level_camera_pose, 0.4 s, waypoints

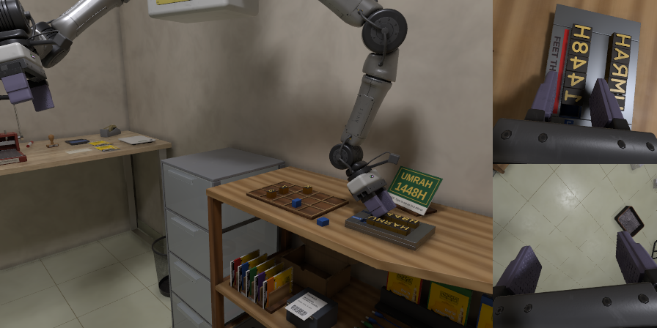R -441 58 733, 29 94 -19, 15 -24 -96, 94. L 361 355 863, 48 72 -49, -71 0 -70, 42. Camera 1260, 0 26 97, 100 0 0
R390514433529594481515476404094 L590589466548572451429500430042

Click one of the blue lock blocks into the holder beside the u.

L590585466
